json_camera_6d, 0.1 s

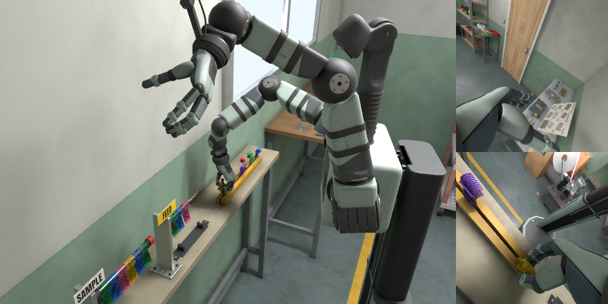R -24 133 1535, -40 70 59, 81 57 -14, 21, tips 13 22 104, 20 56 105, 5 56 106, -8 34 56. L -109 -77 612, -86 51 -5, -45 -71 54, 81, tips 13 10 103, 18 -89 104, 3 -89 105, -11 -90 102. Base. Camera 1774, 1 -88 -48
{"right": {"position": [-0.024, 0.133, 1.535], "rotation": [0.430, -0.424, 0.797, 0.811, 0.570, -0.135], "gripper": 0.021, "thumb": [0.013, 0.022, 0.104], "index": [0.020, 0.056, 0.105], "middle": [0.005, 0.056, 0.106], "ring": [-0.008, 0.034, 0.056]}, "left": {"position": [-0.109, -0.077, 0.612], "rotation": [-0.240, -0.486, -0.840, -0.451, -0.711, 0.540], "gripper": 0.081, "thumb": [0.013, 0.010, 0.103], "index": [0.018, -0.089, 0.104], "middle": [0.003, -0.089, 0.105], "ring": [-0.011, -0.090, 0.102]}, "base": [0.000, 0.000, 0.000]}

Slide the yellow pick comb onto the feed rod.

{"right": {"position": [-0.025, 0.133, 1.535], "rotation": [0.430, -0.424, 0.797, 0.811, 0.570, -0.135], "gripper": 0.003, "thumb": [0.014, 0.034, 0.102], "index": [0.019, 0.050, 0.104], "middle": [0.005, 0.051, 0.104], "ring": [-0.008, 0.034, 0.054]}, "left": {"position": [-0.109, -0.077, 0.612], "rotation": [-0.240, -0.487, -0.840, -0.451, -0.711, 0.541], "gripper": 0.081, "thumb": [0.013, 0.010, 0.103], "index": [0.018, -0.089, 0.104], "middle": [0.003, -0.089, 0.105], "ring": [-0.011, -0.090, 0.102]}, "base": [0.000, 0.000, 0.000]}
